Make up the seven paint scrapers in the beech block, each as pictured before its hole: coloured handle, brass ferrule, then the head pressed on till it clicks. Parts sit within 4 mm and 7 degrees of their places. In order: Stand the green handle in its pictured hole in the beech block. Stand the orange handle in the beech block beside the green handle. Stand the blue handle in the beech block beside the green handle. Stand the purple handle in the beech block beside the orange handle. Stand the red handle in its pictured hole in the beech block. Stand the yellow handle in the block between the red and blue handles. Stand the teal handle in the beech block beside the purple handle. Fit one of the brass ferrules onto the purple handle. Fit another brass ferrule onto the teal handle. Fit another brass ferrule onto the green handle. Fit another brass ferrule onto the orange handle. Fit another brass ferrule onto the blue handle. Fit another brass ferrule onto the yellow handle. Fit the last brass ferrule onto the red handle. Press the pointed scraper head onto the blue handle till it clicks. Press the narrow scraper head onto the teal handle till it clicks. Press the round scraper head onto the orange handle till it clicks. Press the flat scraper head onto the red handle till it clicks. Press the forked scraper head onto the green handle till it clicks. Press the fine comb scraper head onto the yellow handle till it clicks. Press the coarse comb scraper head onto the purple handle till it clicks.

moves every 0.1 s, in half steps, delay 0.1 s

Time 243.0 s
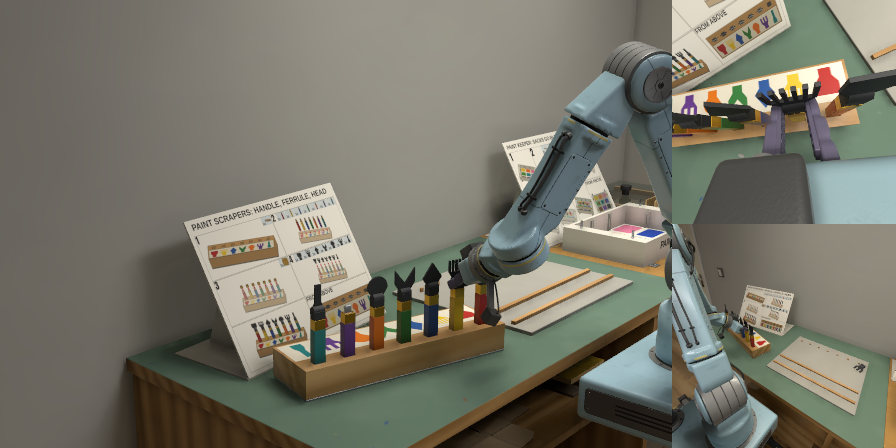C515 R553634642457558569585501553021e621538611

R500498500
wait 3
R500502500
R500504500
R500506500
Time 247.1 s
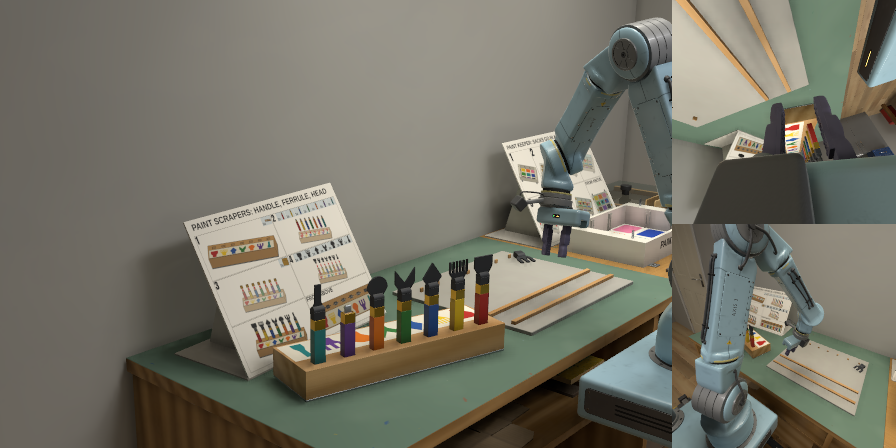C515 R610637703478594474556491418030e637531664

R524508580495552531500
R522510582499552528500
R520510584500554526500
R518512583504554526500
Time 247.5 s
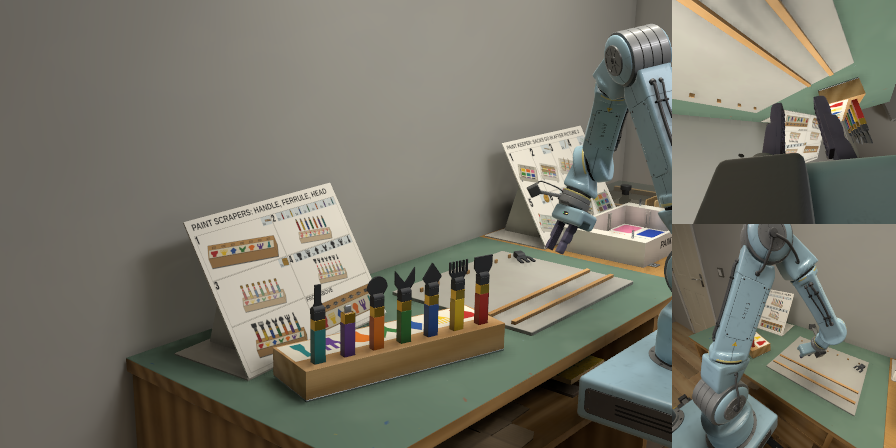C515 R615639721450585486522497402030e639535676

R516514583506554524500
R514516585506558520500
R512518585508558517500
R508520586507558515500
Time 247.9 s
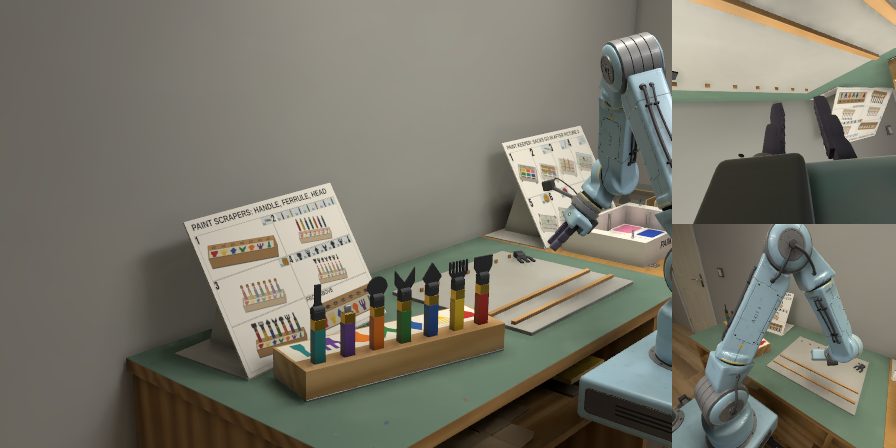C515 R619642740436575514479501402030e638540686

R506522586507558511500
R502522582507558509500
R500524582507560507500
R498528585505562506500
